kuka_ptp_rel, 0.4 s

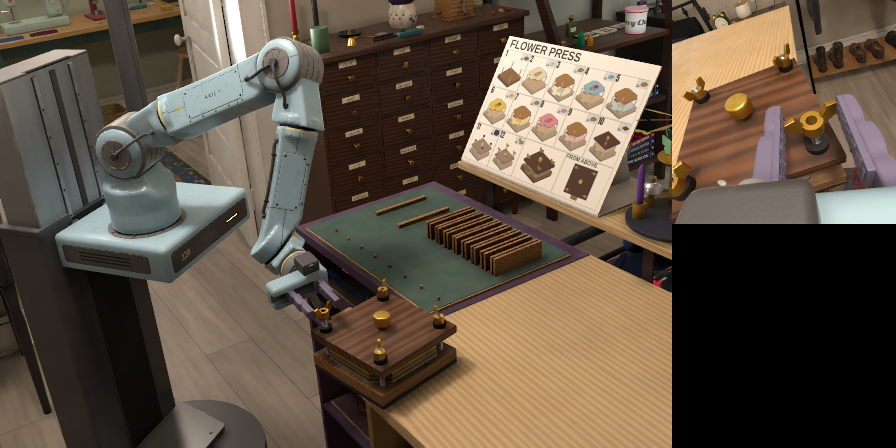R joints -9 63 -30 123 48 -87 54, 600 -213 119, 81 -56 -14, -57 -82 -6, 37. Torso joints 570. Base. Camera 1143 -1207 788, -42 80 -42, 90 42 -10

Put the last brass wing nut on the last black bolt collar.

PTP_REL {A1 -0.09, A2 0.19, A3 0.07, A4 -0.26, A5 0.13, A6 0.67, A7 -0.57}
GRIP(27.6)
